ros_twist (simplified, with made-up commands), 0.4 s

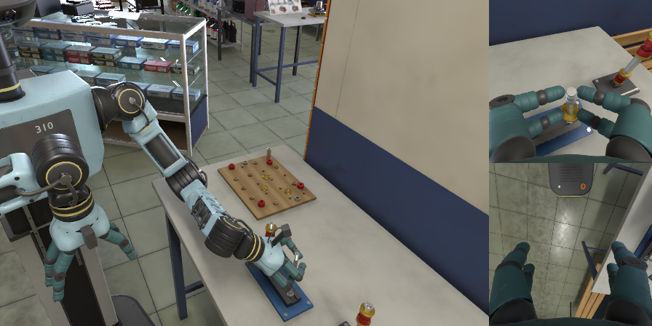R 412 -9 292, 0 0 -100, 0 100 0, 112, tips 19 -66 131, 19 66 131, -19 66 131, -19 -66 131. L 583 388 129, 47 68 -56, 83 -56 0, 13, tips 19 15 109, 19 -14 109, -19 -17 111, -19 17 111. Base. Camera 883 -94 802, -60 57 -57, 67 74 3

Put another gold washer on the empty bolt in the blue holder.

right_twist: {linear: {x: 0.000, y: 0.000, z: 0.000}, angular: {x: 0.00, y: 0.00, z: 0.00}}
right_gripper: {position: 0.112}
right_thumb: {thumb_x: 0.000, thumb_y: 0.000, thumb_z: 0.000}
right_index: {index_x: 0.000, index_y: 0.000, index_z: 0.000}
right_middle: {middle_x: 0.000, middle_y: 0.000, middle_z: 0.000}
right_ring: {ring_x: 0.000, ring_y: 0.000, ring_z: 0.000}
left_twist: {linear: {x: 0.001, y: 0.000, z: -0.122}, angular: {x: 0.00, y: 0.00, z: 0.00}}
left_gripper: {position: 0.013}
left_thumb: {thumb_x: 0.000, thumb_y: 0.000, thumb_z: 0.000}
left_index: {index_x: 0.000, index_y: 0.000, index_z: 0.000}
left_middle: {middle_x: 0.000, middle_y: 0.005, middle_z: -0.004}
left_ring: {ring_x: 0.000, ring_y: -0.003, ring_z: -0.004}
cmd_vel: {linear: {x: 0.000, y: 0.000}, angular: {z: 0.000}}
